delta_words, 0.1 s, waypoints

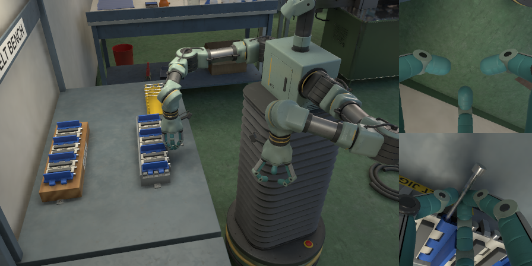R -118 890 1156, 0 100 0, 17 0 -98, 4, tips 0 -18 146, 6 1 147, -5 2 147. L 221 750 803, 0 100 -1, 26 1 97, 36, tips 0 26 132, 23 -13 132, -22 -13 132. Base. Camera 942, -1 58 81, 100 1 0

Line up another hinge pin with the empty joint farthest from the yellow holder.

R left 2 down 1 tipaway 0 close 4t500498499i500503500m499500500 L left 1 tipaway 0 close 1t500501500i500499500m500500500 B500501500
